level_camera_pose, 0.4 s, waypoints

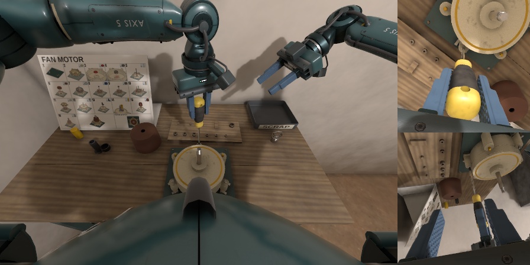R 205 236 400, -72 66 -20, 26 -1 -97, 52. L 0 272 319, 1 100 1, -91 1 -41, 32. Base. Head 0 49. Camera 491, 0 75 66, 100 0 0
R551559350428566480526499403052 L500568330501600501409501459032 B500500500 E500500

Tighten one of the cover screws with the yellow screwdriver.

L499569330498600500403498524000
